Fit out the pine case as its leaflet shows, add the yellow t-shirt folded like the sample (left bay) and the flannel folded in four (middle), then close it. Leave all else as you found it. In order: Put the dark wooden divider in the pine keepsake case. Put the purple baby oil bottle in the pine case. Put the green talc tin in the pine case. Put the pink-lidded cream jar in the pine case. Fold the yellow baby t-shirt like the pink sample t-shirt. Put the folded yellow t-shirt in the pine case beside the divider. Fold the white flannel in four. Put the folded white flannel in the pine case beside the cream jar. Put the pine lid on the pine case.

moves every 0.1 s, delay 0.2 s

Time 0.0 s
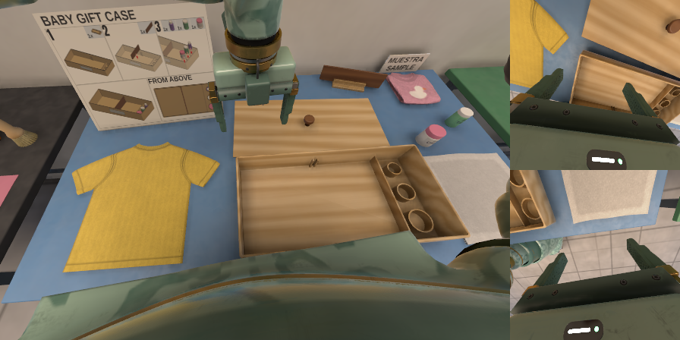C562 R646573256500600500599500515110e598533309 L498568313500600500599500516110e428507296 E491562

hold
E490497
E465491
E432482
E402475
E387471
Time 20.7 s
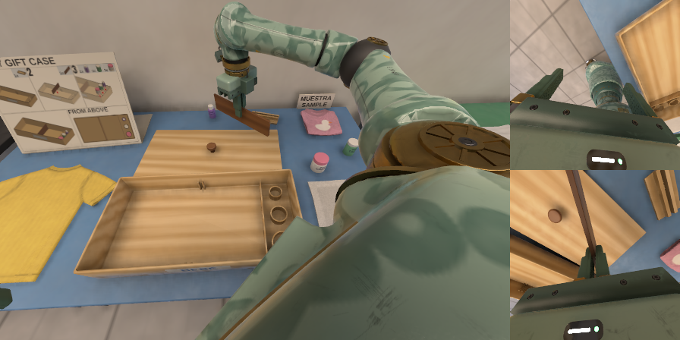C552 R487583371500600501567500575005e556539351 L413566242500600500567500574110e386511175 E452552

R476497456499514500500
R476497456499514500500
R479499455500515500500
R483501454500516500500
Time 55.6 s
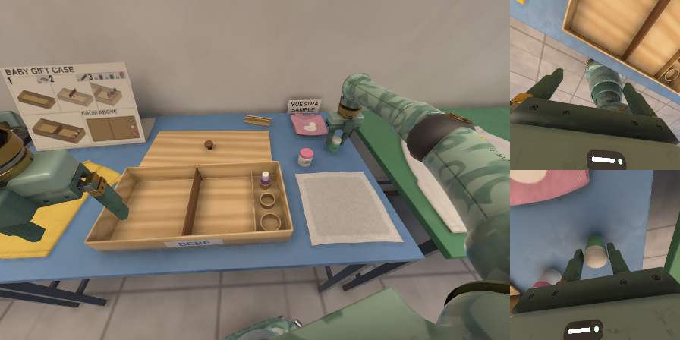C548 R579614389500600500600500506040e585552318 L429568283500600500595500530110e373513238 E482548

hold
R500499500500500500496
hold
R500499499500500500496
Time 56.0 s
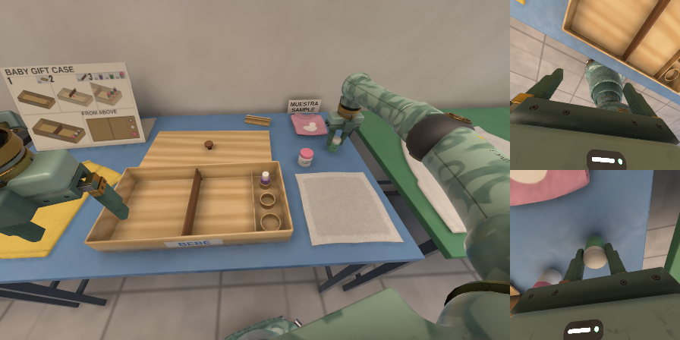C548 R579614389500600500600500506037e585552318 L429568283500600500595500530110e373512238 E482548

hold
hold
hold
R500493500
R500484500500500500505
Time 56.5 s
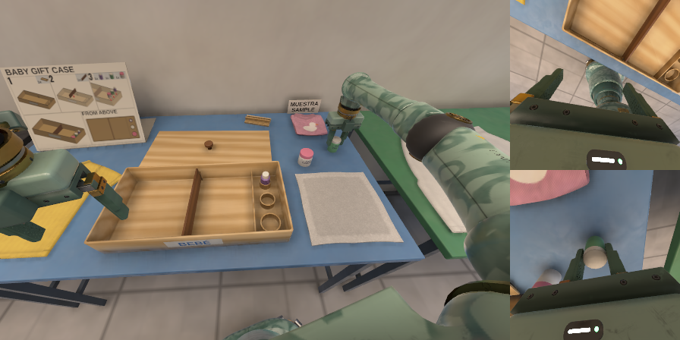C548 R579614389500600500600500506037e585552318 L429568283500600500595500530110e373513238 E482548

R499475499
R496469496
R486471487e519487493
R476477478
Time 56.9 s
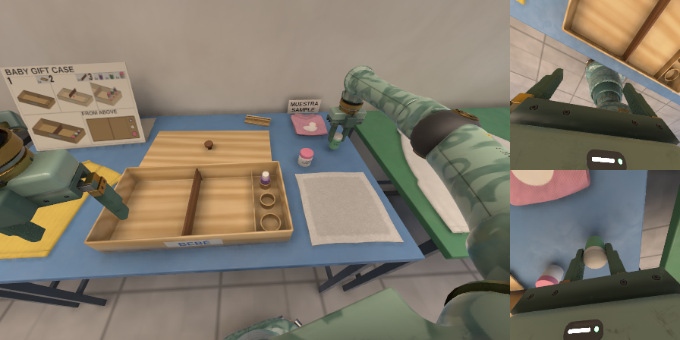C548 R579607389500600500600500506037e587550318 L429568283500600500595500530110e373512238 E482548

R469482471
R466483468
R465484467
R465485468
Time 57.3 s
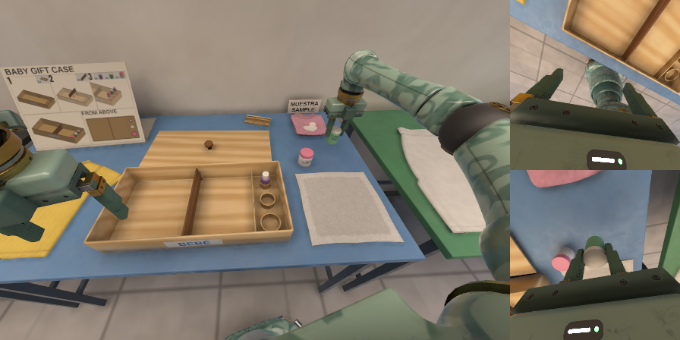C548 R570597381500600501600500506037e596545314 L429567282500600500595500530110e373512238 E482548

R464486468
R464489468
R463493467
R463496466
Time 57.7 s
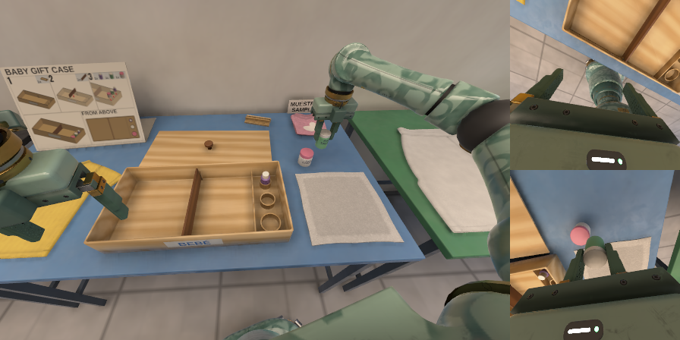C548 R554590368500600501600500506037e599542312 L429568283500600500595500530110e373512238 E482548

R463498466
R463499466
R462499466
R463499467
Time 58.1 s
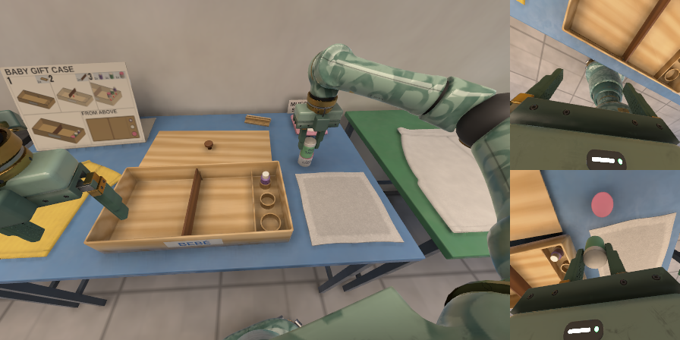C548 R538588354500600501600500506037e597540313 L429568283500600500595500530110e373512238 E482548

R464499467
R465499467
R469504471
R475508476
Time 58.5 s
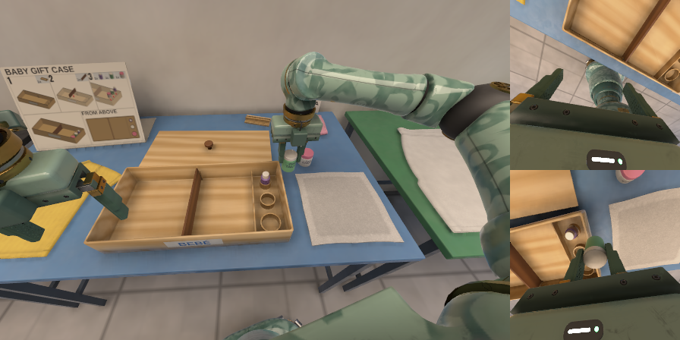C548 R522588340500600500600500506037e590538317 L429568283500600500595500530110e373512238 E482548

R483509482
R489508489
R495505494
hold
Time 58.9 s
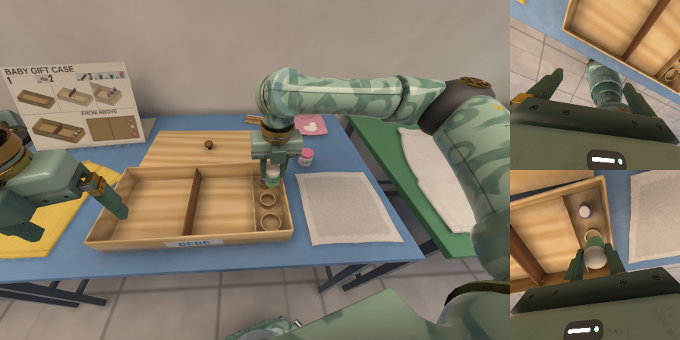C548 R511591329500600500600500506037e582538321 L429568283500600500595500530110e373512238 E482548

hold
hold
R500502499
R500505499
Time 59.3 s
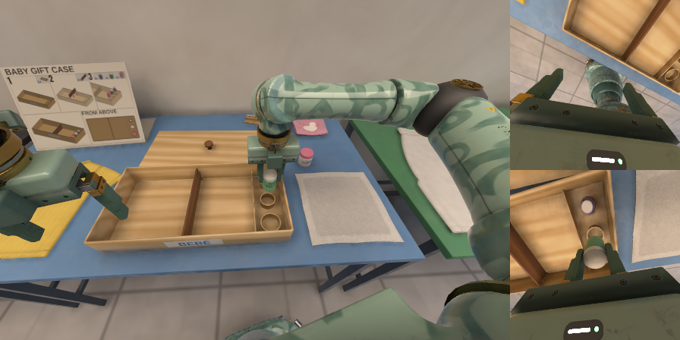C548 R509592328500600500600500506037e581539321 L429568283500600500595500530110e373512238 E482548

R500509499
R500512499
R500515499
R501516498
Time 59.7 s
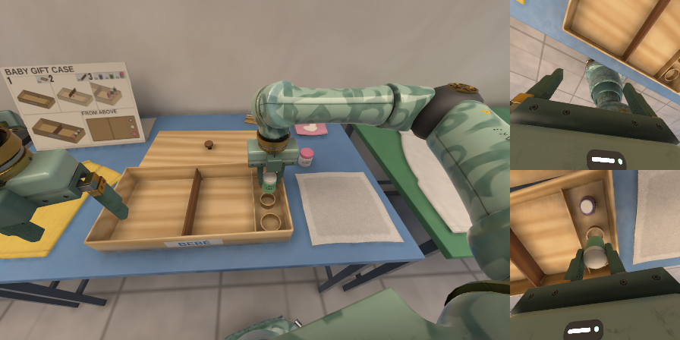C548 R509596328500600500600500506037e581541321 L429568283500600500595500530110e373512238 E482548

R501515498
R500513499
R500509499
R500506499
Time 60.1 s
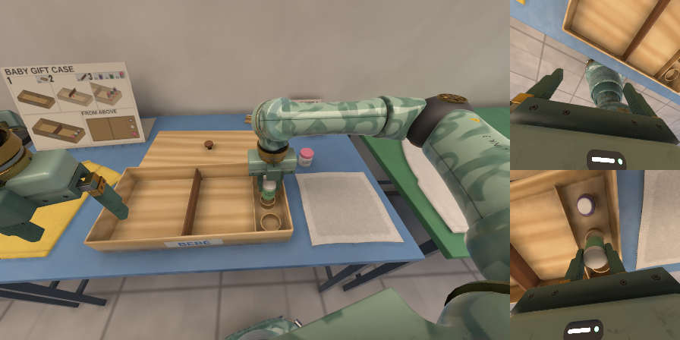C548 R509603327500600500600500506037e581545321 L429568283500600500595500530110e373512238 E482548

Re500506499
hold
hold
R500501500
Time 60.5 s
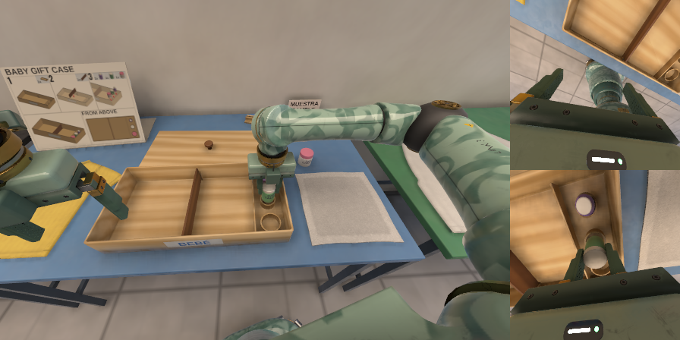C548 R509605327500600500600500506037e581548320 L429568283500600500595500530110e373512238 E482548

R500502500
R500503500
R500505500
R501506499
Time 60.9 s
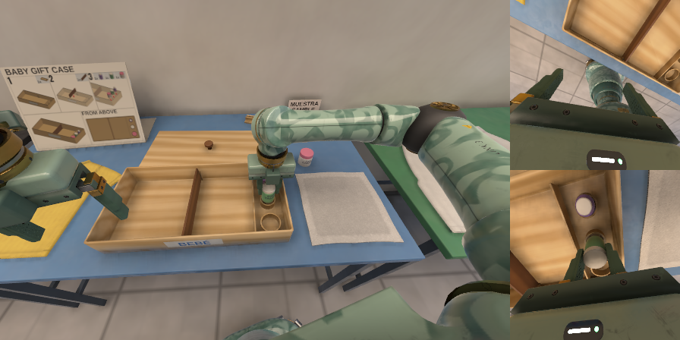C548 R509606327500600500600500506037e580548320 L429568283500600500595500530110e373512238 E482548

R501507499
R500507500
R500507499
R500506499
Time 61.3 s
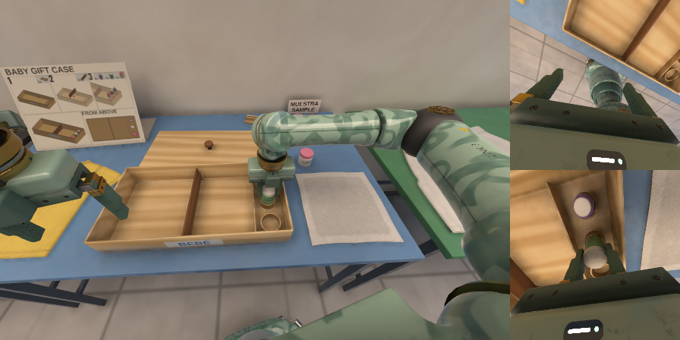C548 R509609327500600500600500506037e581550320 L429568283500600500595500530110e373512238 E482548

R500505500
R500504500
R500503499
hold
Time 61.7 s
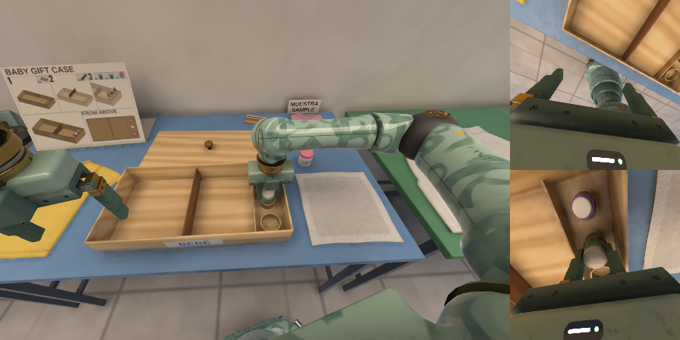C548 R509612327500600500600500506037e580552320 L429568283500600500595500530110e373512238 E482548

hold
hold
R500500500
R500501500
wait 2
R500502500500500500510
R500502500500500500508
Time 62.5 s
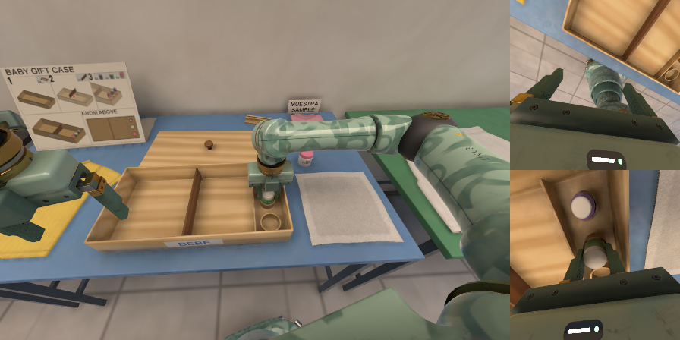C548 R509613327500600500600500506037e580553320 L429568283500600500595500530110e373512238 E482548

hold
hold
R501499499
hold
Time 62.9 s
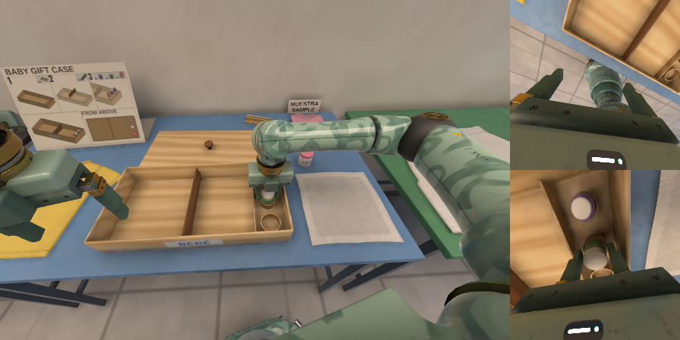C548 R509613327500600500600500506045e580553319 L429568283500600500595500530110e373512238 E482548

hold
hold
R500493499
R500485500
R500477500
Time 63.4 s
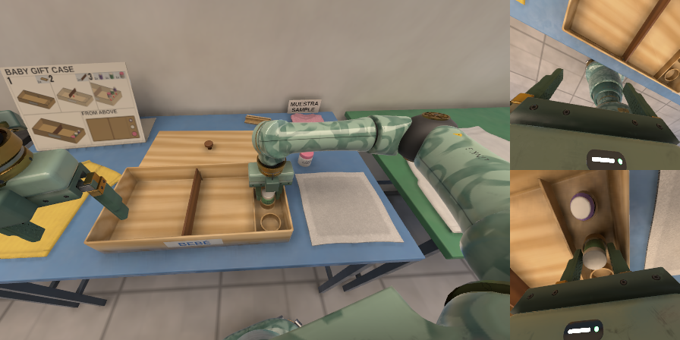C548 R509613327500600500600500506045e580553319 L429568283500600500595500530110e373512238 E482548

R501472501500500500503
R506470506500497500500
R512473513500493500508
R518481522500489500500
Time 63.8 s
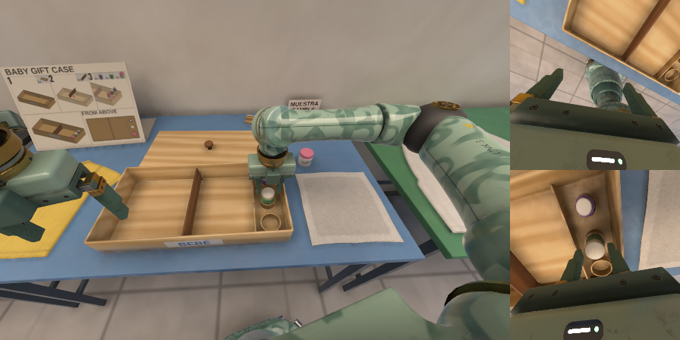C548 R509604327500600500600500506048e581547320 L429568283500600500595500530110e373512238 E482548

R524488530500486500508
R527491533500485500500
R527492533500485500504
R527495532500484499500
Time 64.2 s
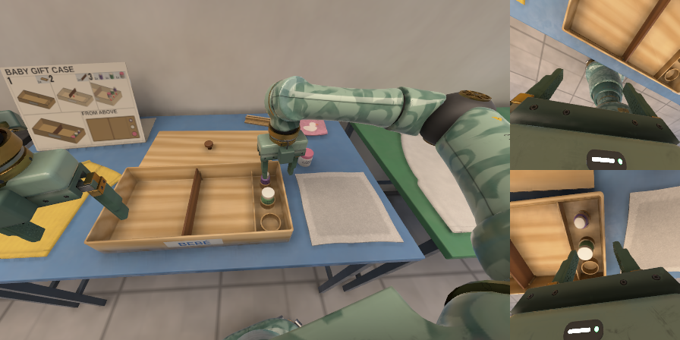C548 R517595337500600500598500521064e587543319 L429568283500600500595500530110e373512238 E482548

R528499532501484499500
R528502533501484500500
R528503533500484500506
R527503532500484500500
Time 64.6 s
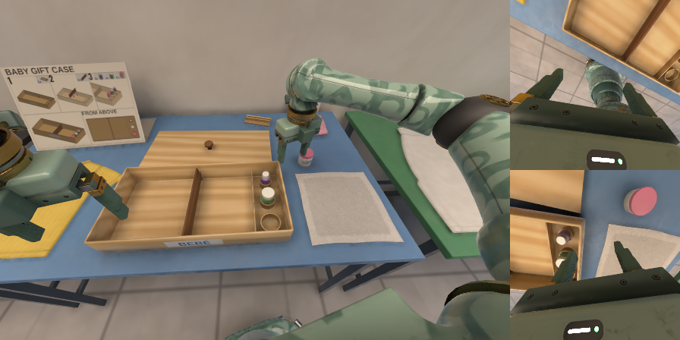C548 R529593351500600500590500544068e592544316 L429568283500600500595500530110e373512238 E482548

R526504531501484500500
R522507527501486500500
R517510521501490500500
R511512514
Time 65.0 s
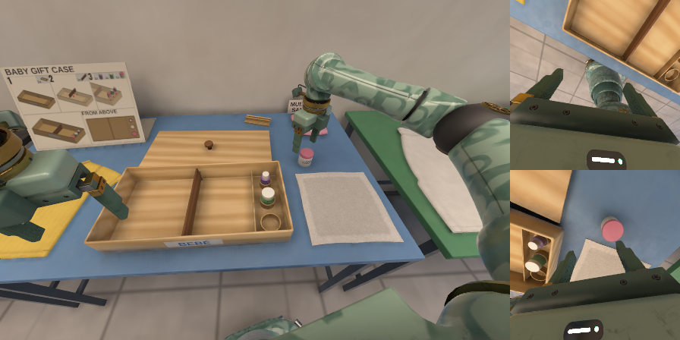C548 R542594365500600499576501564074e593546315 L429568283500600500595500530110e373512238 E482548

R506511507
R502507503
hold
hold
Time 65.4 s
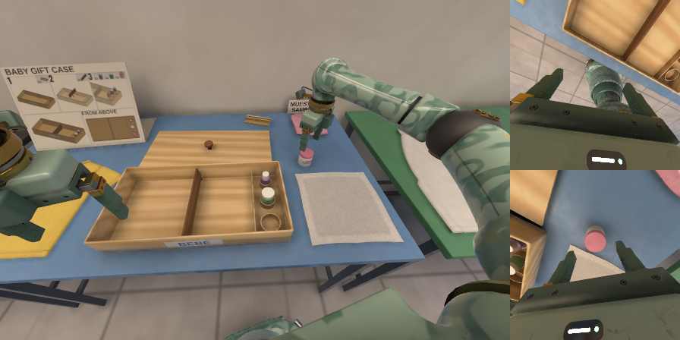C548 R547599372500600499570501571074e592549315 L429568283500600500595500530110e373512238 E482548

hold
R500502499
R500506499500499500497e499507499
R499510499500499500497
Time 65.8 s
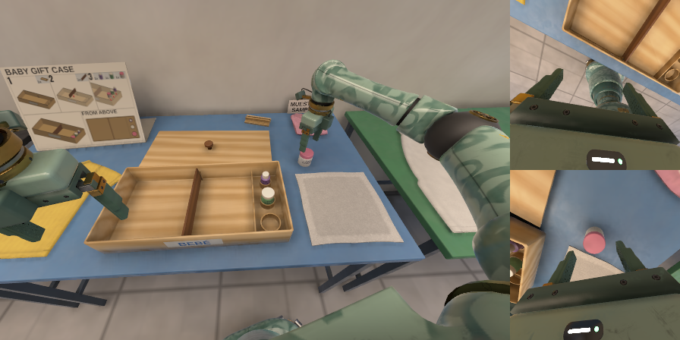C548 R547600372500600500571500571074e592550315 L429568283500600500595500530110e373512238 E482548

R499513499
R499516499
R500518499500500500496
R500517500
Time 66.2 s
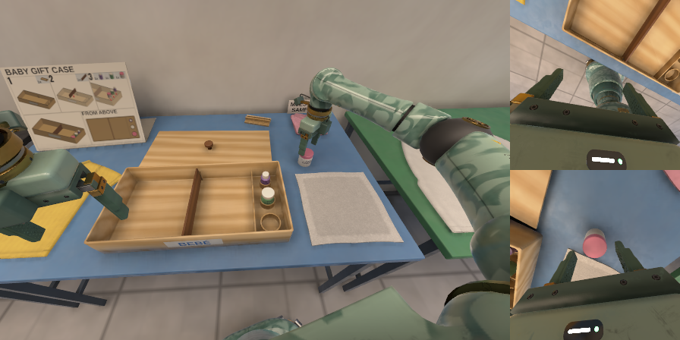C548 R547605372500600500570500572071e591553315 L429568283500600500595500530110e373512238 E482548

R500515499
R499510499
R499507499
hold
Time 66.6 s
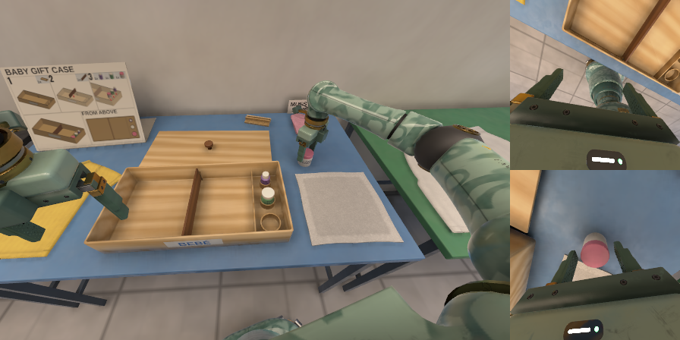C548 R547613372500600499570500571067e590556314 L429568283500600500595500530110e373512238 E482548

hold
hold
R500499500500500500496
hold
R500500499
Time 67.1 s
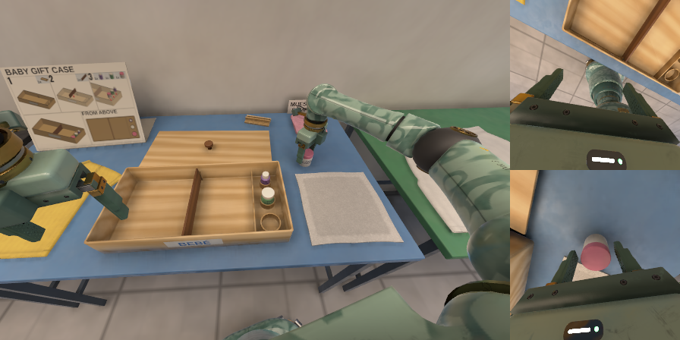C548 R547614372500600500570500571067e590557314 L429568283500600500595500530110e373512238 E482548

R501500499500500500496
hold
R500499500500500500496
hold
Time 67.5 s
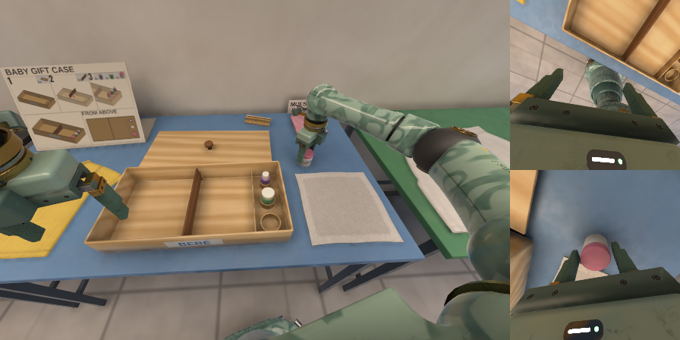C548 R547614372500600500570500571059e590557314 L429568283500600500595500530110e373512238 E482548

R500499499501500500496
hold
R500500500500500500496
R500500500
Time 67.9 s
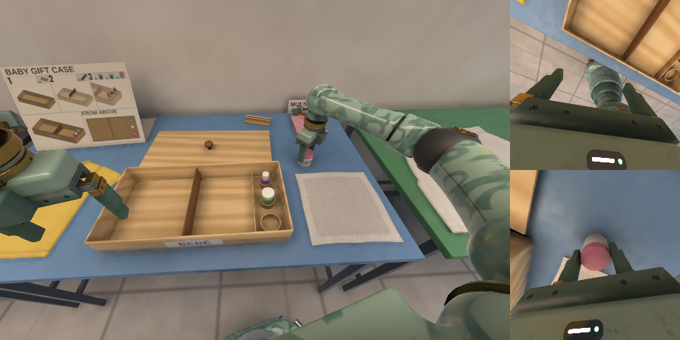C548 R547614372500600500570500571051e590557314 L429568283500600500595500530110e373512238 E482548

R500500499500500500496
hold
R500500500500500500496
R500500500
R500500500500500500505
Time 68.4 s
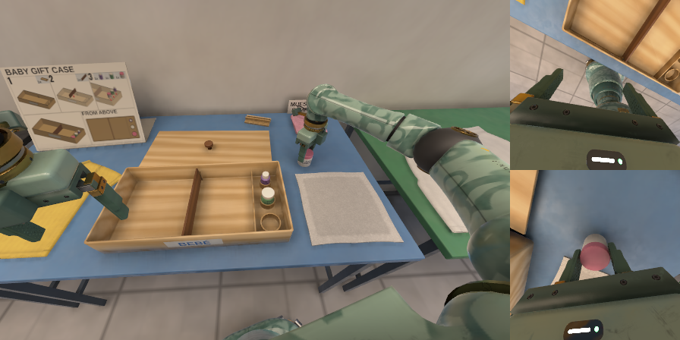C548 R547614372500600500570500571047e590557314 L429568283500600500595500530110e373512238 E482548

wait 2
R500493499
R500485499
R500476499
R499470497
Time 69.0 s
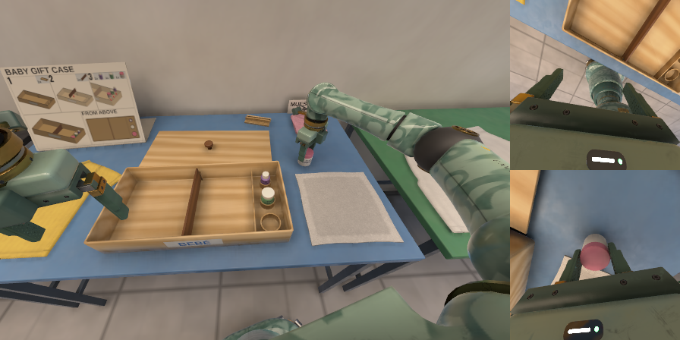C548 R547612372500600500570500571047e590557314 L429568283500600500595500530110e373512238 E482548

R496470487
R491473475
R488476466
R487478462
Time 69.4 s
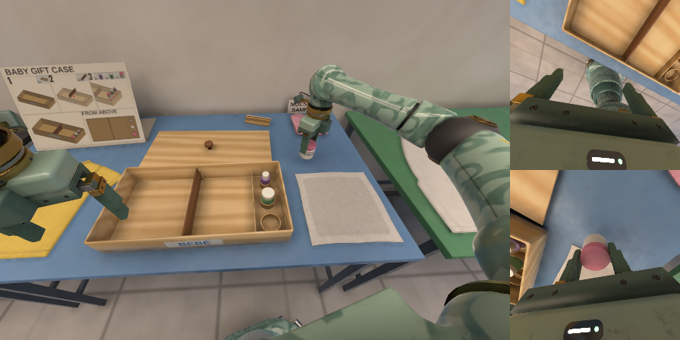C548 R545600368500600501570500571047e593552314 L429568283500600500595500530110e373512238 E482548

R486480461
R484482460
R481487460
R478493461499499500500
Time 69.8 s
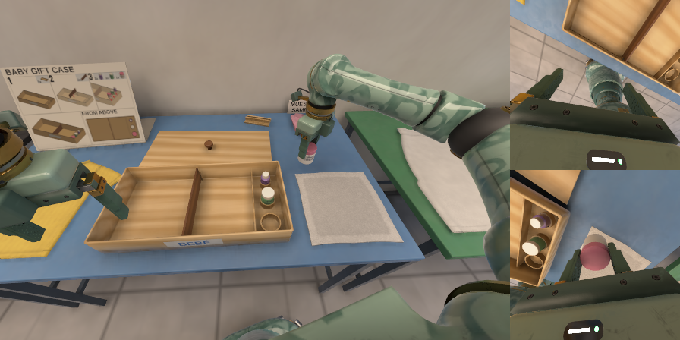C548 R539591352500600501570499571047e598546312 L429568283500600500595500530110e373512238 E482548

R476497462499498500500
R475499461
R475499461499499500500
R475498461499498500500
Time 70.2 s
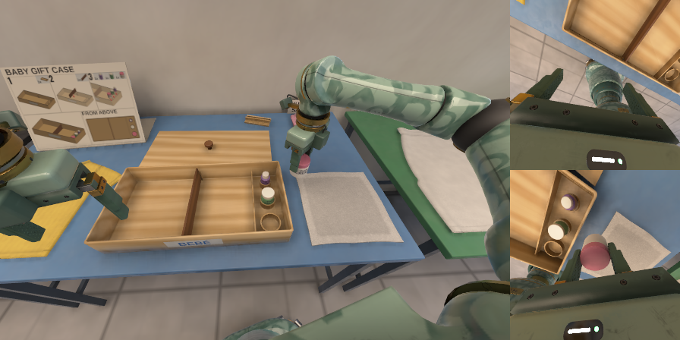C548 R529588335500600501569499572047e597543313 L429568283500600500595500530110e373512238 E482548

R475499461499498501500
R476500463499498501500
R479504468
R482507474e479506507
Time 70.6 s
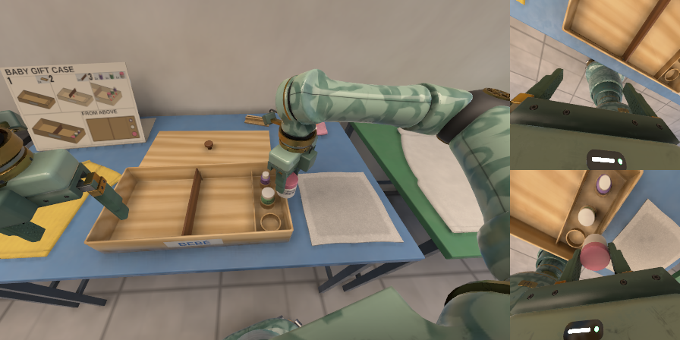C548 R518588319500600500567500574047e591541317 L429568283500600500595500530110e373512238 E482548

R487510482
R492509489
R496505494
hold
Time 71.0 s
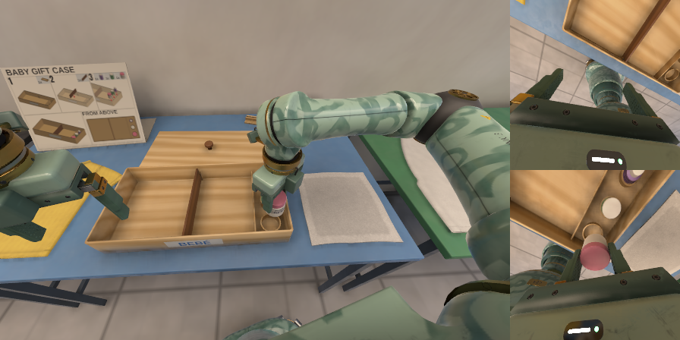C548 R511592309500600500567500575047e582543320 L429568283500600500595500530110e373513238 E482548

hold
hold
R500502500
R500506499
R500509499
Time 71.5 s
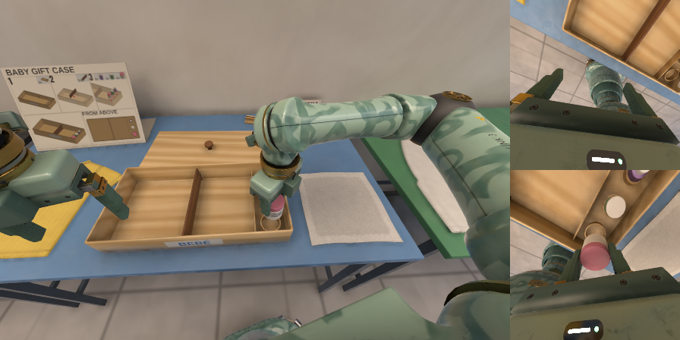C548 R510593308500600500567500575047e581544321 L429568283500600500595500530110e373513238 E482548

R500512500
R500515500
R500516500
R499515499
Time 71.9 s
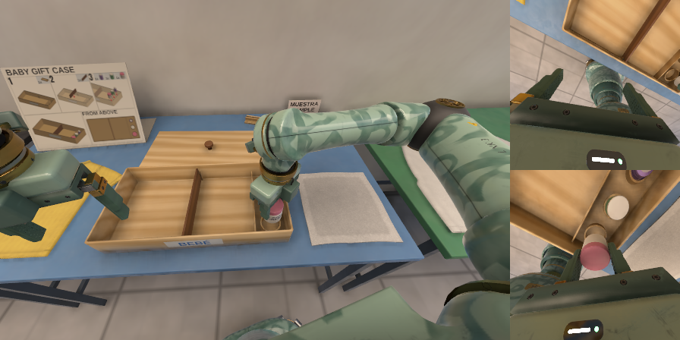C548 R510598308500600500567500575047e581547320 L429568283500600500595500530110e373513238 E482548

R499513499
R500510499
R500506500
hold
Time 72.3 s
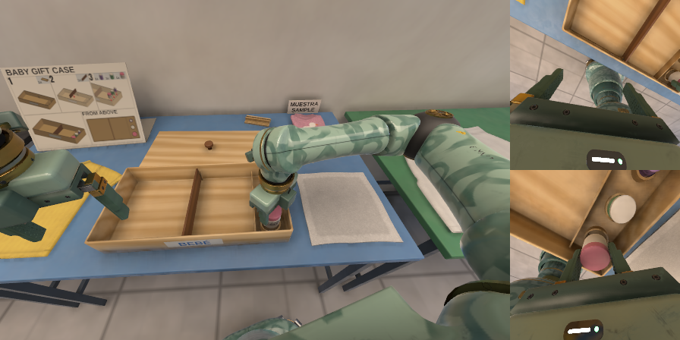C548 R510605308500600500567500575047e580552320 L429568283500600500595500530110e373513238 E482548

hold
hold
R500501500
R501502500
R501503500
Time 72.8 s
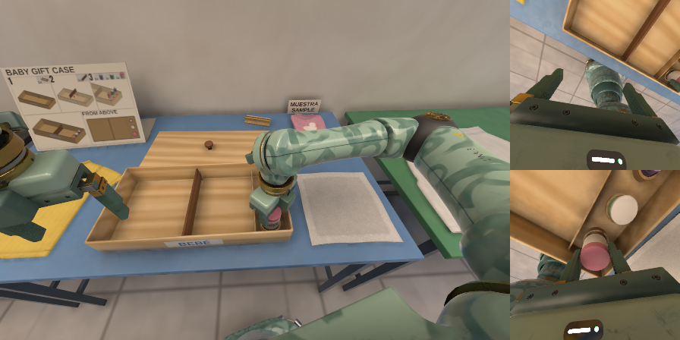C548 R509606308500600500567500575047e581553319 L429568283500600500595500530110e373513238 E482548

R500505500
R500507500
R500507499
R500507499
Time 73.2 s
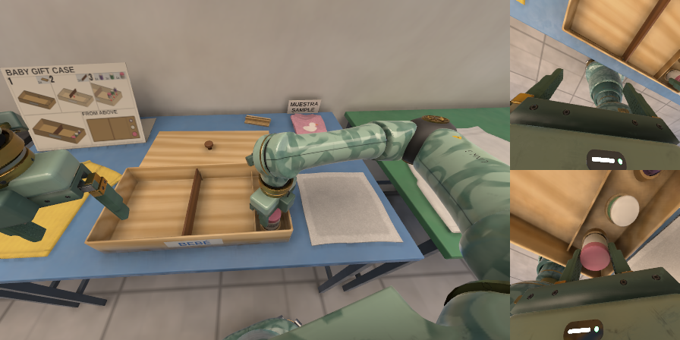C548 R510608309500600500567500575047e581554319 L429568283500600500595500530110e373513238 E482548

R500507500
R500507500
R501506500
R501504499
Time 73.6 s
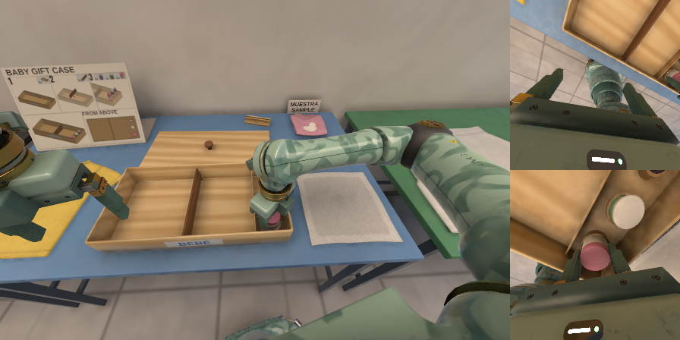C548 R510612309500600500567500575047e581557318 L429568283500600500595500530110e373513238 E482548

R500502499
hold
hold
R500500500500500500510
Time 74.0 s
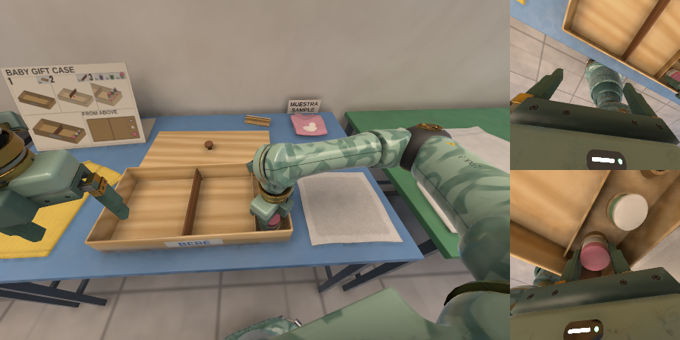C548 R510613309500600500567500575047e581558318 L429568283500600500595500530110e373513238 E482548

R500500500500500500507
hold
R500499499
hold
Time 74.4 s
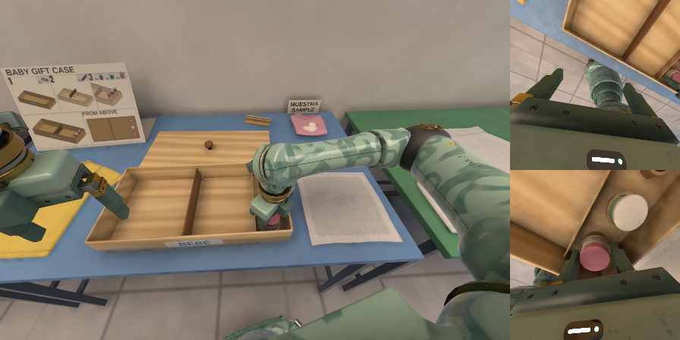C548 R510613309500600500567500575054e581558318 L429568283500600500595500530110e373513238 E482548

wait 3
R500494500e501500501
R501487500
R501480500
R501474500
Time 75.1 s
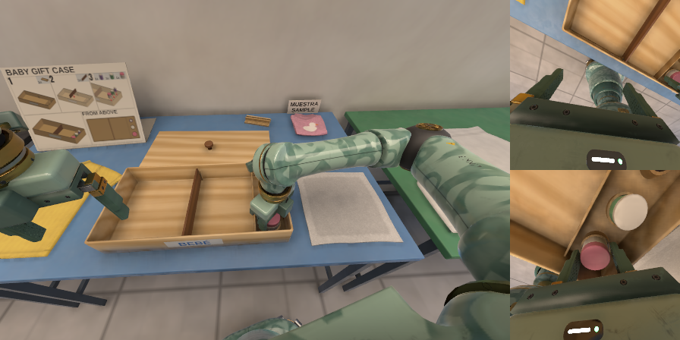C548 R510612309500600500567500575054e581558318 L429568283500600500595500530110e373513238 E482548

R503469502500499500500
R507467505500498500497
R513470510500497500500
R518473514500496500500
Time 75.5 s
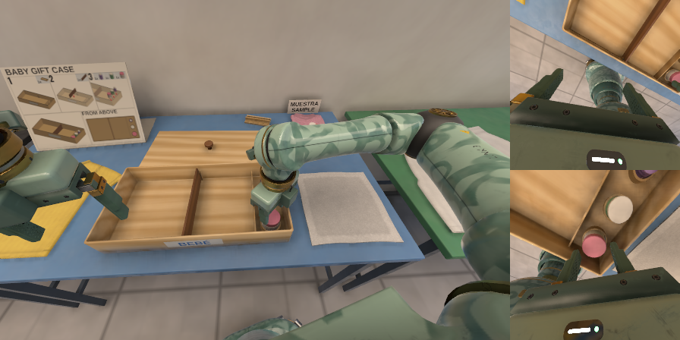C548 R510601309500600500566500575054e582550320 L429568283500600500595500530110e373512238 E482548

R520474516500496499500
R521474516500495499496
R521474516500495500500e518489491
R521474516500496500500
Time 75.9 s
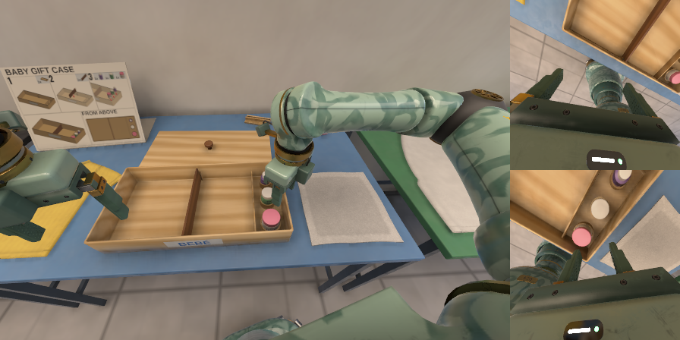C548 R517588314500600500562500578051e589541318 L429568283500600500595500530110e373512238 E482548

R519477515500496499500
R517480513500496499500
R512485509
R508490506500499500497
